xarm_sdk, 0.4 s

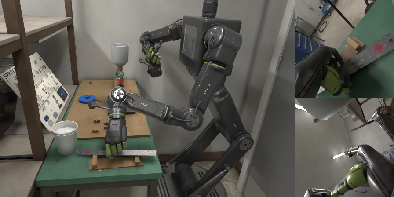R 245 -76 346, -21 31 93, 63 77 -12, 96, tips 15 -12 123, 23 105 124, 6 107 125, -10 40 66, -21 39 59. L 466 326 8, -10 1 -99, -25 -97 1, 17, tips 17 -24 106, 18 -67 106, 6 -44 69, -10 -40 62, -21 -39 56. Base. Camera 477 998 534, -17 -90 -40, -98 17 4
right.set_servo_cartesian([245.3, -75.7, 346.1, -7.2, -20.7, -36.7])
right.set_gripper_position(850)
right.move_thumb(15.3, -11.9, 123.1)
right.move_index(23.4, 105.5, 124.4)
right.move_middle(6.0, 106.7, 125.4)
right.move_ring(-9.7, 40.0, 66.1)
right.move_little(-21.0, 39.2, 59.4)
left.set_servo_cartesian([465.8, 326.0, 7.6, 179.2, 6.0, -14.3])
left.set_gripper_position(148)
left.move_thumb(16.8, -23.8, 106.3)
left.move_index(17.8, -67.3, 106.4)
left.move_middle(6.2, -43.6, 69.5)
left.move_ring(-9.9, -40.2, 61.6)
left.move_little(-20.6, -39.3, 55.6)
base.move(0.0, 0.0, 0.0)

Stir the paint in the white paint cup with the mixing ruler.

right.set_servo_cartesian([245.7, -75.5, 346.0, -7.2, -20.7, -36.7])
right.move_thumb(15.3, -12.0, 123.5)
right.move_index(23.6, 104.7, 124.3)
right.move_middle(5.2, 107.4, 125.3)
right.move_ring(-9.8, 40.1, 66.2)
right.move_little(-21.6, 39.1, 59.5)
left.set_servo_cartesian([465.3, 326.0, 13.7, 179.2, 6.0, -14.4])
left.set_gripper_position(12)
left.move_thumb(17.6, -34.2, 102.8)
left.move_index(19.4, -57.5, 103.3)
left.move_middle(6.2, -43.7, 65.5)
left.move_ring(-9.9, -40.7, 58.3)
left.move_little(-20.9, -39.8, 53.0)
base.move(0.1, 0.1, 0.0)
